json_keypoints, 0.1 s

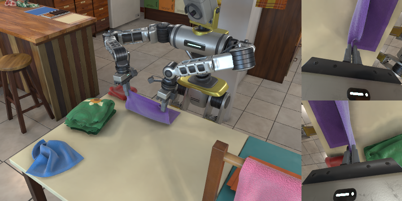R 396 -204 954, -3 13 -99, 100 6 -2, 3. L 382 8 943, 2 -14 -99, -100 -7 -1, 4. Base. Camera 1223 538 1659, -67 -48 -56, -59 81 1
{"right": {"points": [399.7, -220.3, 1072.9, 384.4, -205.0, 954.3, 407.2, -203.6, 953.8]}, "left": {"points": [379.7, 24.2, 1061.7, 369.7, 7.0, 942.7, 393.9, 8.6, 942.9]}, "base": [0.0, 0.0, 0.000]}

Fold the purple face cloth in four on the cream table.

{"right": {"points": [382.5, -220.2, 1066.1, 370.6, -204.3, 947.3, 390.9, -203.0, 947.2]}, "left": {"points": [358.3, 23.4, 1056.6, 357.3, 7.1, 937.3, 377.2, 8.4, 938.6]}, "base": [-0.1, 0.0, 0.000]}
